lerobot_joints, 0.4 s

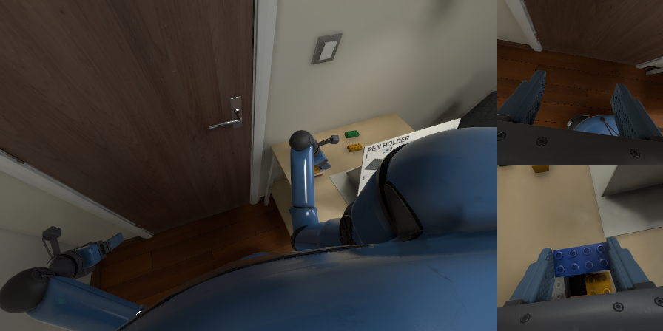R joints 21 4 116 141 103 59, 398 -485 94, -5 -64 -76, -100 8 0, 62. L joints 43 -12 141 27 -106 146, 371 353 121, 54 -10 -84, -9 -99 6, 80. Torso joints 596. Base. Camera 95 -26 748, 50 -20 -84, -37 -93 0
{"right_j1.pos": 20.9, "right_j2.pos": 3.5, "right_j3.pos": 116.1, "right_j4.pos": 140.6, "right_j5.pos": 102.9, "right_j6.pos": 58.7, "right_grip.pos": 66, "left_j1.pos": 42.9, "left_j2.pos": -11.6, "left_j3.pos": 140.5, "left_j4.pos": 27.2, "left_j5.pos": -105.9, "left_j6.pos": 146.3, "left_grip.pos": 85, "t1.pos": 595.8, "forward.pos": 0.0, "left.pos": 0.0, "turn_left.pos": 0.0}

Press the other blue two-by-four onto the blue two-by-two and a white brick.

{"right_j1.pos": 20.7, "right_j2.pos": 2.5, "right_j3.pos": 113.9, "right_j4.pos": 140.9, "right_j5.pos": 100.5, "right_j6.pos": 61.0, "right_grip.pos": 56, "left_j1.pos": 42.9, "left_j2.pos": -11.6, "left_j3.pos": 140.5, "left_j4.pos": 27.2, "left_j5.pos": -105.9, "left_j6.pos": 146.2, "left_grip.pos": 85, "t1.pos": 595.8, "forward.pos": 0.0, "left.pos": 0.0, "turn_left.pos": 0.0}
